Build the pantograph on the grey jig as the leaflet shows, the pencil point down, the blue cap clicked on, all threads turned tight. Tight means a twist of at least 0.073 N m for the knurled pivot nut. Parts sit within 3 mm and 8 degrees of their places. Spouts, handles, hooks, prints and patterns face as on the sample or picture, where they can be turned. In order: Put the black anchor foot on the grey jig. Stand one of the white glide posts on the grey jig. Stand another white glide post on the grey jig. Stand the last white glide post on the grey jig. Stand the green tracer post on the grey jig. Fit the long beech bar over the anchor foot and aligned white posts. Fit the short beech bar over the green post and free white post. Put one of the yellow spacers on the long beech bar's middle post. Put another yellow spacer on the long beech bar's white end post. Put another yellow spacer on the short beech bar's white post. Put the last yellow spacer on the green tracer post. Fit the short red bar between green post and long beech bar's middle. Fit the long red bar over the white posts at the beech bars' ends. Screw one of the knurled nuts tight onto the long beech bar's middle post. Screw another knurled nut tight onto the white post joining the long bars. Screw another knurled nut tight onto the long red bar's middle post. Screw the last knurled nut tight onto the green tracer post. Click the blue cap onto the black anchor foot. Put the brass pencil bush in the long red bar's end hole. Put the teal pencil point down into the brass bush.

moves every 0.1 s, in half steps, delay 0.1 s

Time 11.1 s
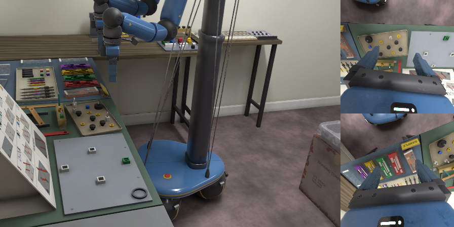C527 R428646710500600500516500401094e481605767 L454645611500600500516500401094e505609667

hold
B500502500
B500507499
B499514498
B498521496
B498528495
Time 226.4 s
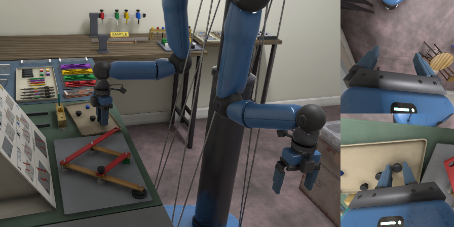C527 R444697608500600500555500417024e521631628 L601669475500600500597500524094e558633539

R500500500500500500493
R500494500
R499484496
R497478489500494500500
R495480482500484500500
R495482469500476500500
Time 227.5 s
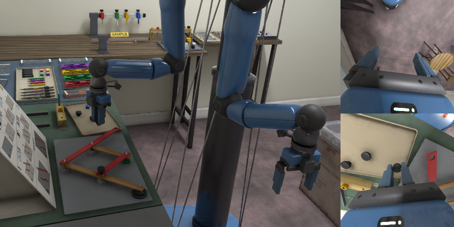C527 R442690595500600500579501438024e514632629 L601669475500600500597500524094e558633539

R491492449498464499500
R491492449500464500500
R489492448500466500500
R491494449498466499500
R491492449498464499500
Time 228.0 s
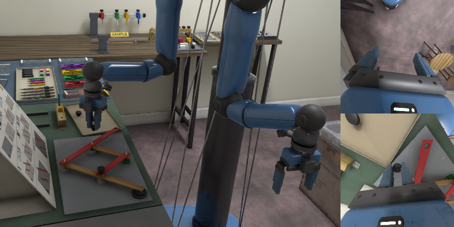C527 R439688581500600500595500468024e505633626 L601669475500600500597500524094e558633539

R491492449500464500500
R491492449500464500500
R491492449500464500500
R491492451500466500500
R491492449498466499500
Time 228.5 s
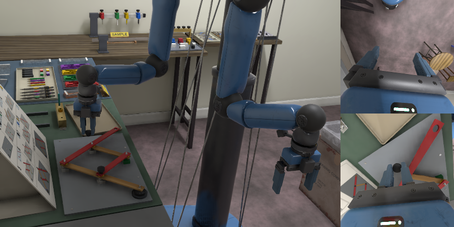C527 R437686566500600500600500503024e496633619 L601669475500600500597500524094e558633539

R489494448498464499500
R489494448500464500500
R491492449500466500500
R491492449500466500500
R491494449498464499500
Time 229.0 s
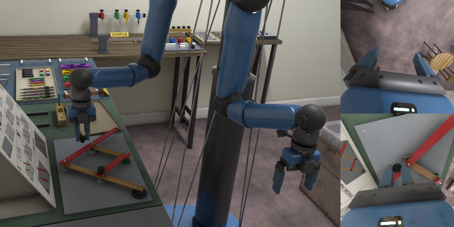C527 R434684552500600500593500536024e489631610 L601669475500600500597500524094e558633539

R491494451498464499500
R491494451500466500500
R491494449500466500500
R490494446499464502500
R489492442499464502500
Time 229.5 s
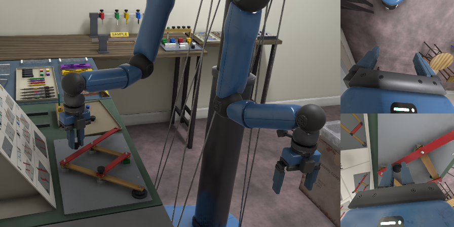C527 R432683537501600500575499566024e482628599 L601669475500600500597500524094e558633539

R490494444498466499500
R492498453498468499500
R495502465500474500500
R497504478500482500500
R497506491500490500500
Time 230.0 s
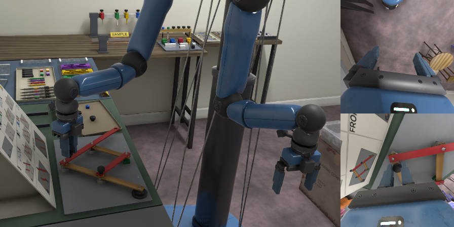C527 R429683524500600500551500586024e476622588 L601669475500600500597500524094e558633539

R499506497500496500500
hold
R500500500
hold
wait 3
R492500504
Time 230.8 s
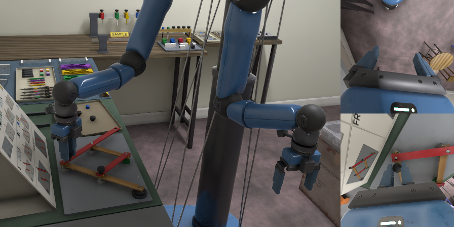C527 R429684522500600500547500588024e475621587 L601669475500600500597500524094e558633539

R485500508
R482500509
R482500509
R490504505
R497506501
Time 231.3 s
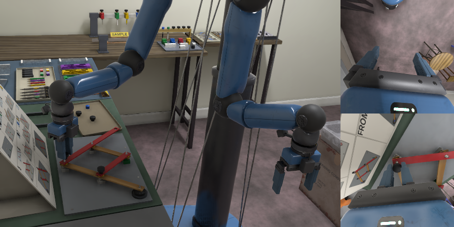C527 R425684524500600500547500588024e474621587 L601669475500600500597500524094e558633539

R500508500
R500508500
hold
hold
hold
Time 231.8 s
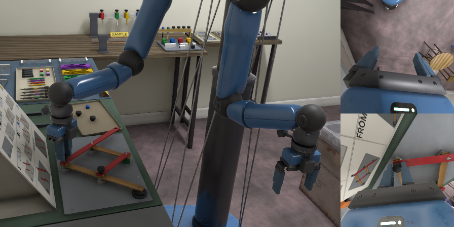C527 R425686524500600500547500588024e473621587 L601669475500600500597500524094e558633539

R500500500500542500500
R500500500500586500500
R500500500499600502500
R502500501500600500500
R502500501500600500500
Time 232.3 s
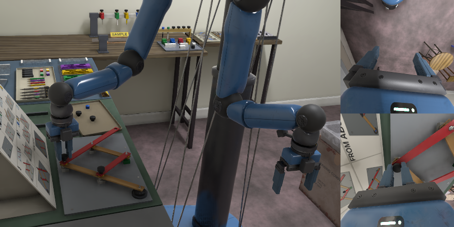C527 R425686524500600500589500545024e473621587 L601669475500600500597500524094e558633539

R500498500500600500500
R500498500500600500500
R500500500500602500500
R500500500500602500500
R499498502500600500500
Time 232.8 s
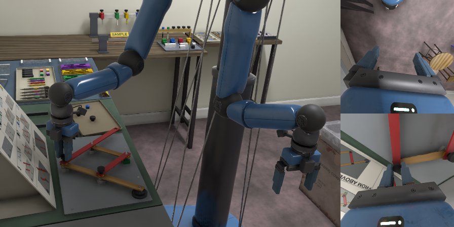C527 R425686524500600500587500451024e474621587 L601669475500600500597500524094e558633539

R499498502500600500500
R500500500500600500500
R500500500500600500500
R500500500500602500500
R500500500500602500500
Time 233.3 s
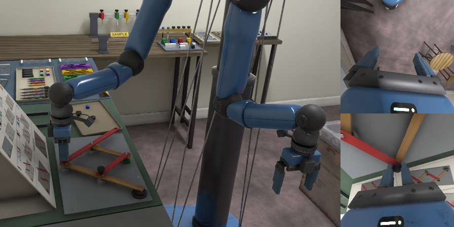C527 R425686524500600500509500400024e473621587 L601669475500600500597500524094e558633539

R500498500500600500500
R502498501500600500500
R502500501500602500500
R500500500500602500500
R500500500500600500500
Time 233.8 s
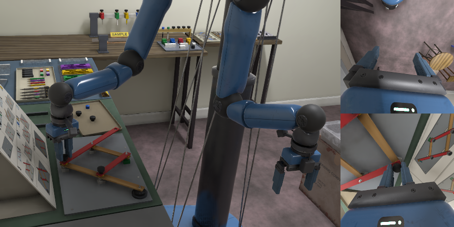C527 R425686524500600500423500437024e473621587 L601669475500600500597500524094e558633539

R500498500500600500500
R500498500500600500500
R500500500500600500500
R500500500500594500500
R500498500499558502500
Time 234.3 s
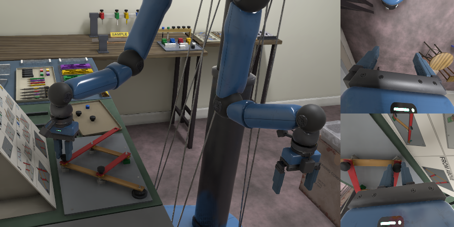C527 R425686524501600500404500527024e473621587 L601669475500600500597500524094e558633539

R500498500499520502500
hold
hold
R500500500500500500510
R500500500500500500507
hold
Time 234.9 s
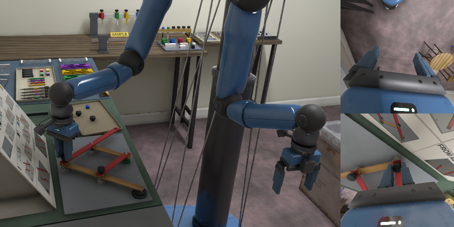C527 R425686524500600500410500543024e474621587 L601669475500600500597500524094e558633539

hold
R500500500500492500500
R500500500500454500500
R500498500500412500500
R500498500500394500500
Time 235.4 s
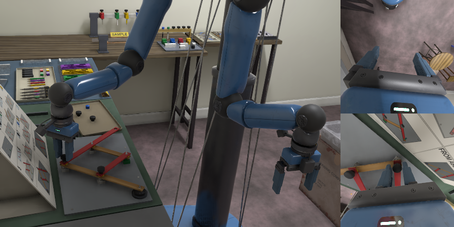C527 R425686524500600500404500529031e473621587 L601669475500600500597500524094e558633539

R500500500500392500500
R502500501500392500500
R502500501500392500500
R500500500500392500500
R500500500501392498500
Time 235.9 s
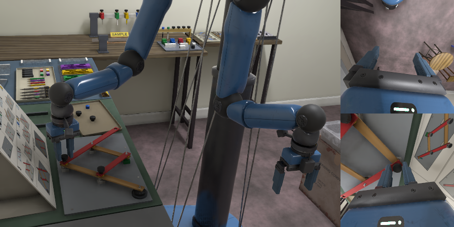C527 R425686524500600500426500433031e474621587 L601669475500600500597500524094e558633539

R500498500501392498500
R500498500500392500500
R500500500500390500500
R500500500500392500500
R500498500500392500500
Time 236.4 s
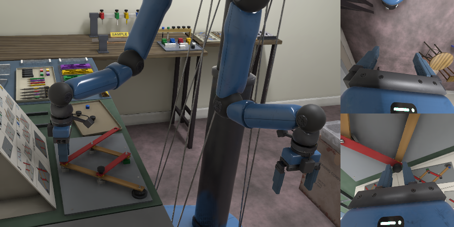C527 R425686524500600500522500402031e473621587 L601669475500600500597500524094e558633539

R499500502500392500500
R500500500500392500500
R500500500500392500500
R500500500500390500500
R500500500500392500500
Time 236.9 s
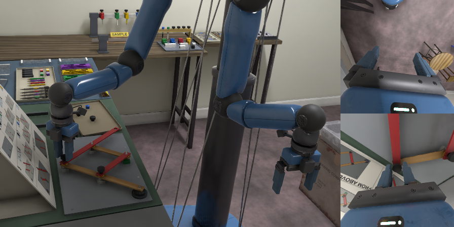C527 R425686524500600500595500469031e473621587 L601669475500600500597500524094e558633539

R500498500500392500500
R500498500500392500500
R500500500500392500500
R500500500500390500500
R500500500500392500500
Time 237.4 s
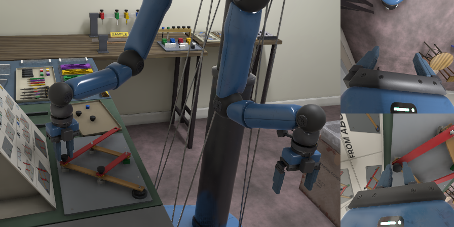C527 R425686524500600500574500567031e473621587 L601669475500600500597500524094e558633539

R502500501500392500500
R502498501500392500500
R500498500500392500500
R500500500500392500500
R500500500500398500500
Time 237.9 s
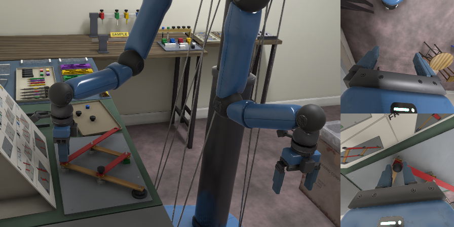C527 R425686524500600500479500598031e474621587 L601669475500600500597500524094e558633539

R500500500500438500500
R500500500500480500500
hold
hold
R499498502500546500489
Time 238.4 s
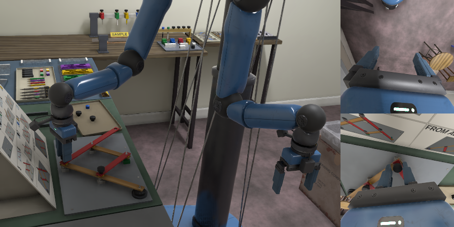C527 R425686524500600500435500576031e474621587 L601669475500600500597500524094e558633539

R499500502500594500500
R500500500500608500500
R500500500500608500500
R500500500500608500500
R500500500500608500500
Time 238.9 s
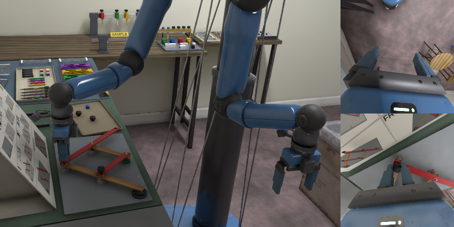C527 R425686524500600500507500600024e473621587 L601669475500600500597500524094e558633539

R500500500500608500494
R500500500500608500500
R500500500500610500500
R500500500500610500500
R500500500500608500500
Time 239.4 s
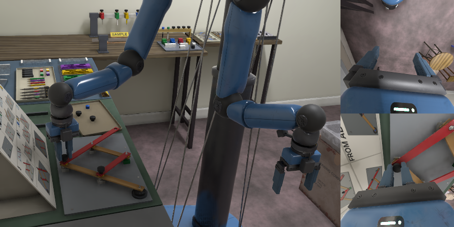C527 R425686524500600500590500544024e473621587 L601669475500600500597500524094e558633539

R500500500500608500500
R500500500500608500500
R500500500500608500500
R500500500500608500500
R500500500500608500500
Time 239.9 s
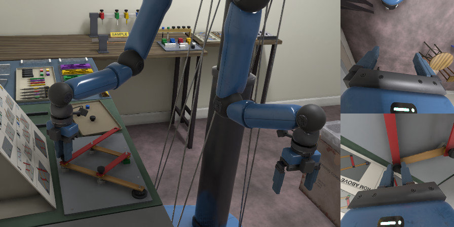C527 R425686524500600500583500444024e473621587 L601669475500600500597500524094e558633539

R500500500500608500500
R500500500500610500500
R500500500500608500500
R500500500500608500500
R500500500500608500500
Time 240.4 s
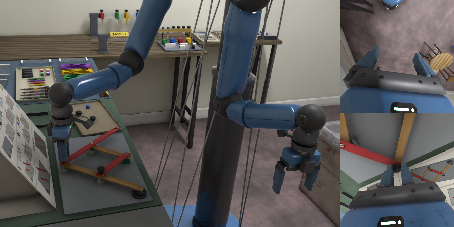C527 R425686524500600500493500400024e473621587 L601669475500600500597500524094e558633539

R500500500500608500500
R500500500500610500500
R502500501500610500500
R502500501500608500500
R500500500500608500500
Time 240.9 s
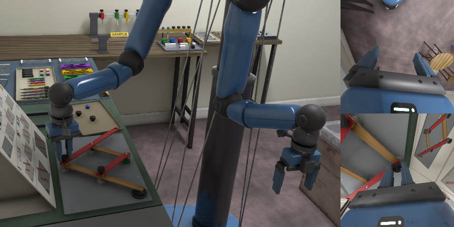C527 R425686524500600500410500456024e473621587 L601669475500600500597500524094e558633539

R500500500500608500500
R500500500500600500500
R500500500500562500500
hold
R500500500500504500500
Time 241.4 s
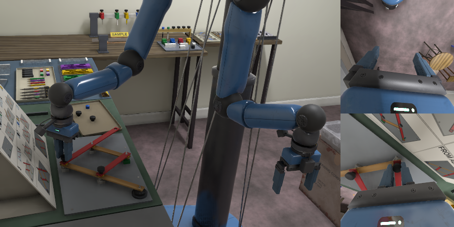C527 R425686524500600500409500542024e473621587 L601669475500600500597500524094e558633539

hold
hold
R501500498500498500510
R500500500500500500507
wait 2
R500498500500492500500
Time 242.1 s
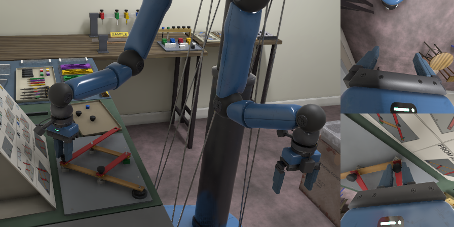C527 R425686524500600500410500544033e473621587 L601669475500600500597500524094e558633539

R500498500500452500500
R500500500498412499500
R500500500498396499500
R500500500500392500500
R502500501500390500500
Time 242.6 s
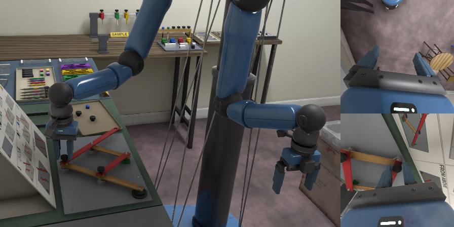C527 R425686524500600500401500489031e473621587 L601669475500600500597500524094e558633539

R502498501500392500500
R500498500500392500500
R500500500500392500500
R500500500500392500500
R500500500500392500500
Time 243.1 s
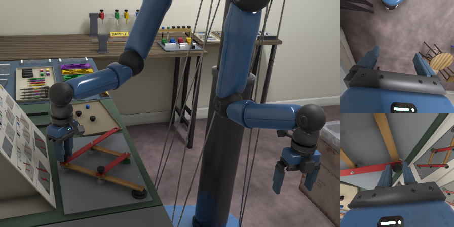C527 R425686524500600500460500408031e474621587 L601669475500600500597500524094e558633539

R500500500500392500500
R500500500500392500500
R500500500500390500500
R500498500500390500500
R500498500500392500500
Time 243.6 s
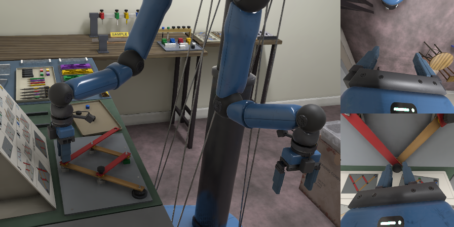C527 R425686524500600500559500420031e474621587 L601669475500600500597500524094e558633539

R500500500500392500500
R500500500500392500500
R500500500500392500500
R500498500500392500500
R500498500500392500500
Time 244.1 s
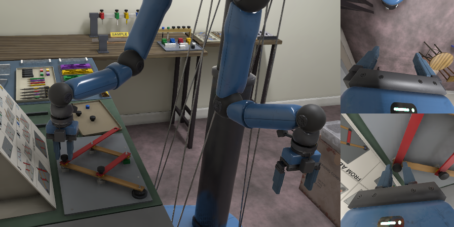C527 R425686524500600500599500511031e473621587 L601669475500600500597500524094e558633539

R500500500500390500500
R499500502500392500500
R500500500500392500500
R500500500500392500500
R500500500500392500500
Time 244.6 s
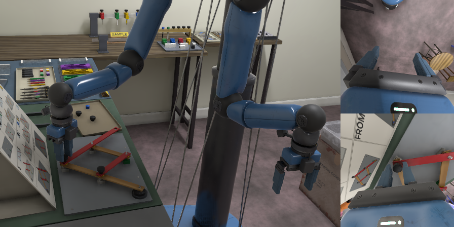C527 R425686524500600500540500592031e473621587 L601669475500600500597500524094e558633539

R500498500500390500500
R502498501500392500500
R502500501498400499500
R499500502498438499500
R499500502500478500500
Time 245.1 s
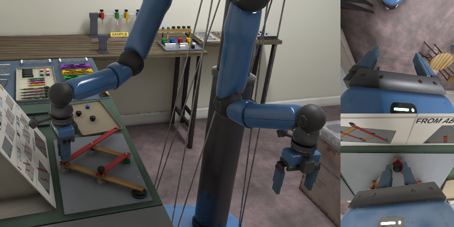C527 R425686524500600500443500582031e473621587 L601669475500600500597500524094e558633539

R500500500
hold
hold
hold
R500500500500548500489
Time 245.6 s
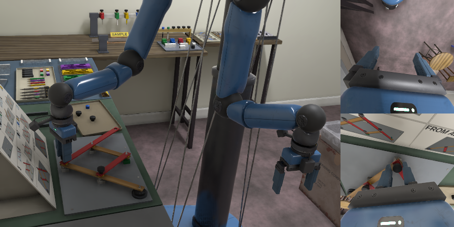C527 R425686524500600500435500576031e473621587 L601669475500600500597500524094e558633539

R500500500500594500500
R500498500500608500500
R500498500500608500500
R500500500500608500500
R500500500500608500500
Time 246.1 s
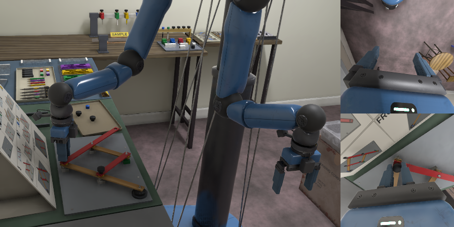C527 R425686524500600500517500599024e473621587 L601669475500600500597500524094e558633539

R502500501502608501500
R502500501502608501494
R502500501500608500500
R502500501500608500500
R500500500500608500500
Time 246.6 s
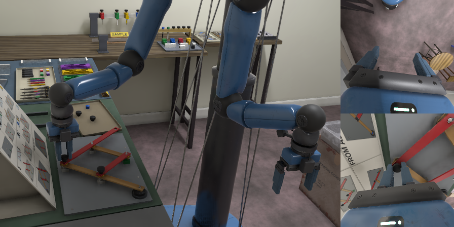C527 R425686524499600500594500535024e474621587 L601669475500600500597500524094e558633539

R500500500499608497500
R502500501499608497500
R502500501500610500500
R502500501500610500500
R500500500500608500500
